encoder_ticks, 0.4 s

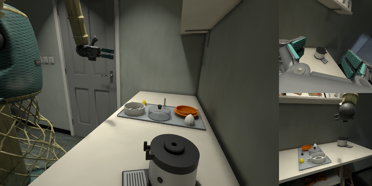R joints 146 -2 28 136 83 97 164, 585 -228 1255, 50 -86 -11, -86 -51 5, 112. Torso joints 770. Base. Camera 611 -894 1233, 23 94 -26, 97 -24 2
3703,2030,2366,3594,2988,3146,3909,112,770,0,0,2048

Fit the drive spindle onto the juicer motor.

3702,2041,2371,3586,2967,3125,3890,112,770,0,0,2048
